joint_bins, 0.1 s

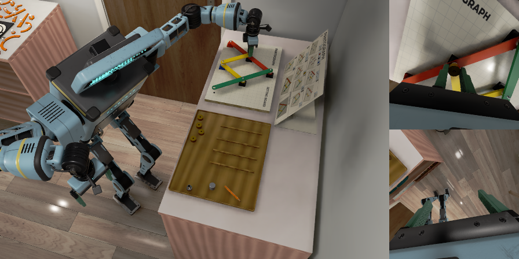R joints 19 124 31 118 126 -86 40, 394 -338 236, 0 0 -100, 0 -100 0, 110. L joints 107 96 -73 73 -89 93 17, 343 730 73, 0 0 -100, 64 -77 0, 27. Torso joints 343. Base. Camera 994 -494 1239, -39 45 -80, 78 62 -4

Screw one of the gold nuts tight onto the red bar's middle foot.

128 128 128 128 128 128 128 255 128 128 128 127 128 128 127 52 128 128 128 128
